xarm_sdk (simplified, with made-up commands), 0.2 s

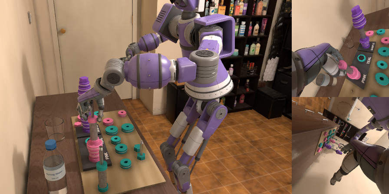R 328 -352 204, 94 30 -15, -30 95 0, 96, tips 15 -12 123, 21 106 124, 4 106 125, -13 107 122. L 578 305 212, -1 1 -100, -78 63 1, 35, tips 16 -22 125, 25 -71 126, 6 -72 126, -10 -43 55. Base. Camera 666 1133 677, -30 -85 -42, -95 32 3
right.set_servo_cartesian([328.3, -352.2, 204.2, 179.5, 81.6, -163.0])
right.set_gripper_position(850)
right.move_thumb(14.9, -12.1, 123.1)
right.move_index(21.1, 105.7, 124.2)
right.move_middle(3.9, 106.3, 125.3)
right.move_ring(-12.5, 106.7, 121.6)
left.set_servo_cartesian([577.7, 305.1, 212.1, 179.5, 0.0, -129.0])
left.set_gripper_position(307)
left.move_thumb(15.7, -21.6, 124.8)
left.move_index(24.5, -70.7, 125.8)
left.move_middle(5.8, -71.9, 125.7)
left.move_ring(-9.9, -42.9, 55.3)
base.move(0.0, 0.0, 0.0)

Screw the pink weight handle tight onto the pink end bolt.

right.set_servo_cartesian([328.5, -352.3, 204.1, 179.5, 81.6, -163.1])
right.move_thumb(14.9, -12.0, 123.1)
right.move_ring(-12.6, 106.7, 121.6)
left.set_servo_cartesian([577.0, 303.8, 212.1, 179.5, 0.0, -109.0])
left.set_gripper_position(419)
left.move_thumb(15.4, -15.0, 124.8)
left.move_index(23.5, -77.7, 125.8)
left.move_middle(5.8, -77.8, 125.7)
left.move_ring(-9.9, -41.9, 60.3)
